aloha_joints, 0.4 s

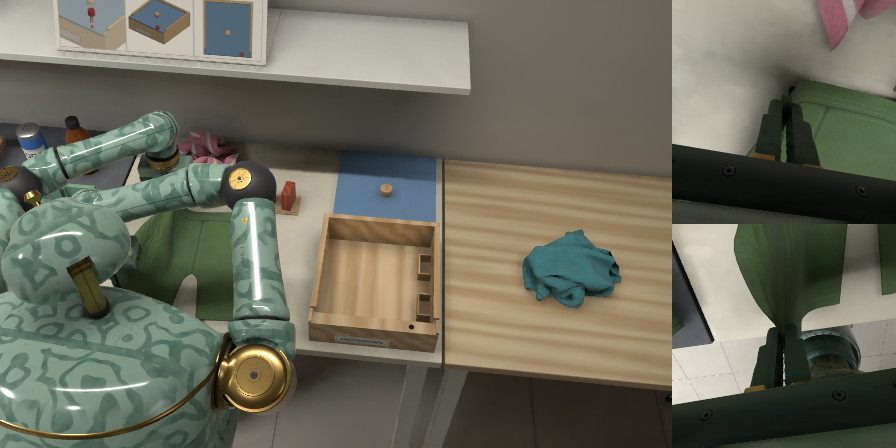R joints 127 -10 -100 100 135 -88 122, 350 118 109, 1 0 -100, 15 -99 0, 4. L joints 102 19 -85 72 123 -114 99, 613 104 68, 0 1 -100, 15 -99 -1, 7. Torso joints 201. Base. Camera -340 -425 1213, 64 10 -77, 18 -98 2
[1.772, 0.326, -1.476, 1.255, 2.151, -1.998, 1.732, 0.06, 2.222, -0.174, -1.738, 1.741, 2.364, -1.533, 2.136, 0.04, 0.201, 0.000, 0.000, 0.000]

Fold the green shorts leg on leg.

[1.808, 0.228, -1.481, 1.164, 2.184, -2.019, 1.752, 0.05, 2.282, 0.018, -1.722, 1.914, 2.414, -1.555, 2.118, 0.06, 0.201, 0.000, 0.000, 0.000]
